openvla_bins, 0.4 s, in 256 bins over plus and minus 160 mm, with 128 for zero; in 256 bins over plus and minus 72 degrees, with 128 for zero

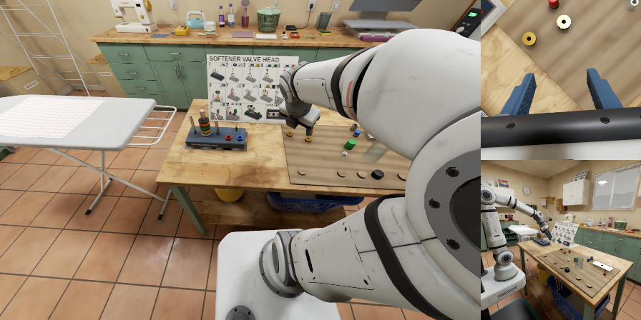R 211 -117 571, 35 27 90, 71 55 -44, 63. Base. Camera 527, 0 -63 -77

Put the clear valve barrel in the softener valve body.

206 141 126 128 140 142 145 128 128 128
